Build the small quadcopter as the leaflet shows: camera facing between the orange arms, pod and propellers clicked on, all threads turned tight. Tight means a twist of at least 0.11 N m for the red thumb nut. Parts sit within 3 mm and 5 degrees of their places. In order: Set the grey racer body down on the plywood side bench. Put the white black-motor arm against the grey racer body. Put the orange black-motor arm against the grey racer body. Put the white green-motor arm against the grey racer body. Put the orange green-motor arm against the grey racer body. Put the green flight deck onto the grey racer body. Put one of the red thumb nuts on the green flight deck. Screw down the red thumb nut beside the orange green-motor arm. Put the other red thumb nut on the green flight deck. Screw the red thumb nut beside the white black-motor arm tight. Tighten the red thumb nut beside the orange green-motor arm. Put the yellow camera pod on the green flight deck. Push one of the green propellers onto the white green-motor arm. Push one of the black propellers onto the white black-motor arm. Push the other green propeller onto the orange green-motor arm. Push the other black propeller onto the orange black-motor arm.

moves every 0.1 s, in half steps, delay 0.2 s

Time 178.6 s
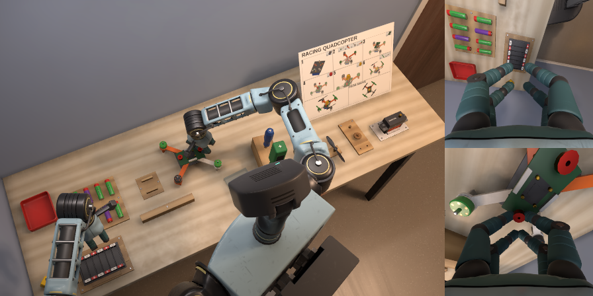C561 R489854446513598514425501566012t518486631i519515630m481505631r481493630e553771441 L414801344500600500558500419016t519516631i519484631m481484631r481516631e421750268

R507500482500638500500e492508497
R505500481500638500500
R500500480499638498500
R497500482499638498500
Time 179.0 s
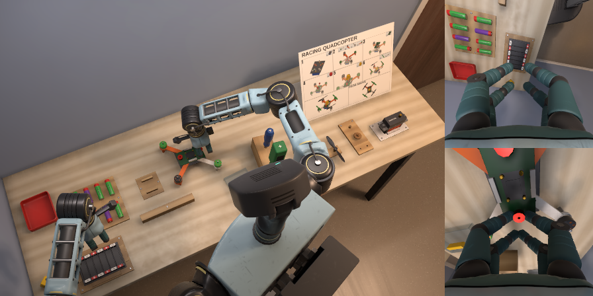C561 R491854442519598498505501600012t518486631i519515630m481505631r481493630e552773440 L414801344500600500558500419016t519516631i519484631m481484631r481516631e421751268

R495500483499638498500
R492500486500638500500
R488500488500638500500
R485500491500638500500e521500504
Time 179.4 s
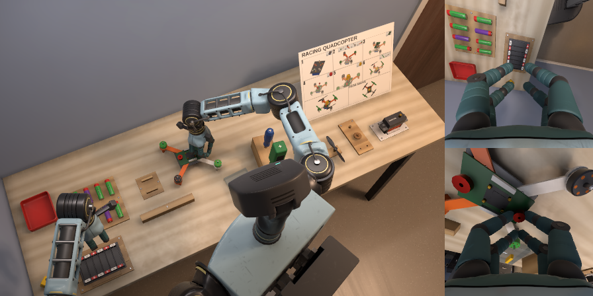C561 R490854440514598486569501573012t518486631i519515630m481505631r481493630e554775440 L414801344500600500558500419016t519516631i519484631m481484631r481516631e421751268

R486500493500638500500
R486500497500638500500
R485500500500640500500
R484500504500640500500
